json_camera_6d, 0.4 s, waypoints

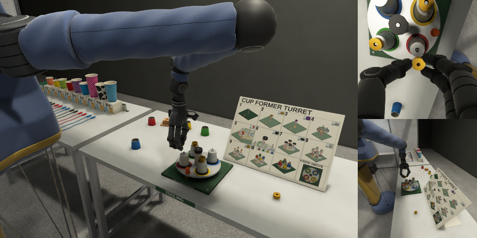R 4 109 1138, 2 91 41, -47 37 -80, 17, tips 0 -21 177, 15 19 178, -15 18 178. Base. Camera 710, -2 -91 -40
{"arm": {"position": [0.004, 0.109, 1.138], "rotation": [0.884, 0.177, -0.433, -0.467, 0.368, -0.804], "gripper": 0.017, "thumb": [0.000, -0.021, 0.177], "index": [0.015, 0.019, 0.178], "middle": [-0.015, 0.018, 0.178]}, "base": [0.000, 0.000, 0.000]}

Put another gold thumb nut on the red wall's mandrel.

{"arm": {"position": [0.022, 0.110, 1.134], "rotation": [0.930, 0.130, -0.344, -0.368, 0.383, -0.848], "gripper": 0.003, "thumb": [0.000, -0.011, 0.173], "index": [0.015, 0.011, 0.176], "middle": [-0.015, 0.011, 0.176]}, "base": [0.000, 0.000, 0.000]}
